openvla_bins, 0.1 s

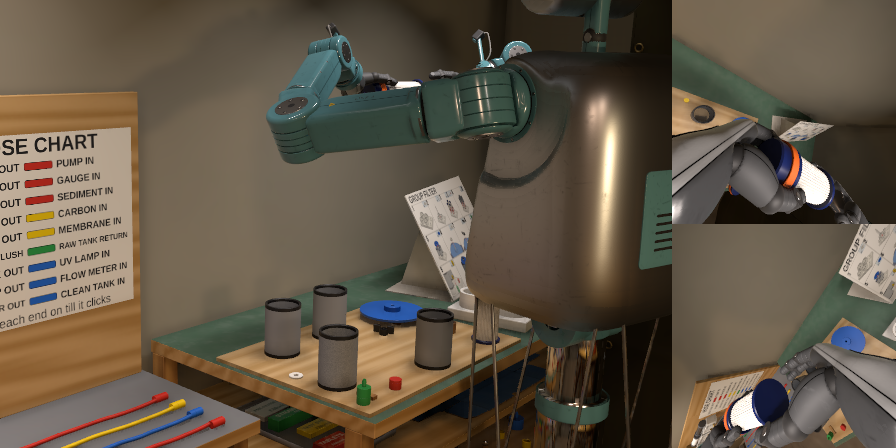R 195 -286 1903, -82 9 -56, -35 70 62, 77, tips 15 1 124, 23 93 126, 7 93 126. L 104 -275 1841, 82 -9 57, 36 -69 -62, 46, tips 14 -17 124, 24 -78 125, 6 -78 125. Base. Camera 658, 3 -98 -21

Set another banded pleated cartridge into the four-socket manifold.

123 129 125 128 128 128 204 128 128 128 128 128 128 128 128 128 128 128 128 128 128 128 83 128 128 128 128 128 128 128 128 128 128 128 128
